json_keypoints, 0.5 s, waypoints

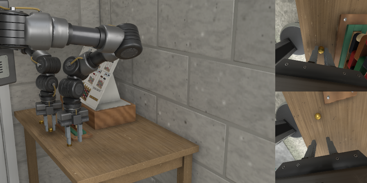R 326 -232 55, 0 0 -100, 91 -42 0, 34. L 414 -4 27, 0 1 -100, 79 -61 0, 20. Camera -582 -1118 589, 81 53 -26, 54 -84 -1
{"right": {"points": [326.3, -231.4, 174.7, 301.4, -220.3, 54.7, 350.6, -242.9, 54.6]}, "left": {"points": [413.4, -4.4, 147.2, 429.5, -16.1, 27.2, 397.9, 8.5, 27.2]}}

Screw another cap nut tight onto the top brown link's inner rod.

{"right": {"points": [326.1, -231.4, 174.8, 301.2, -220.3, 54.8, 350.5, -242.8, 54.7]}, "left": {"points": [430.9, -12.9, 210.6, 445.6, -12.4, 90.6, 416.6, -12.9, 90.6]}}
